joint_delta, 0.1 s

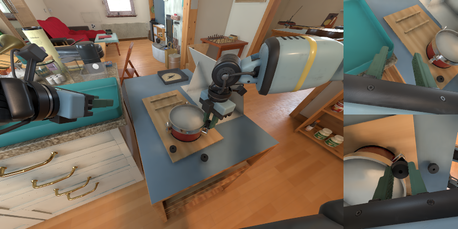R joints 149 39 -118 106 -72 75 129, 507 -198 117, 0 0 -100, -94 -35 0, 26. L joints 151 59 -103 135 -119 55 65, 517 158 250, 73 -36 -58, -44 -90 0, 43. Torso joints 331. Base. Head -8 44. Camera 220 -11 456, 72 -9 -69, -13 -99 0

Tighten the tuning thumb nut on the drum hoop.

R495502505500497503461474 L499499500500499500501500 B500500500
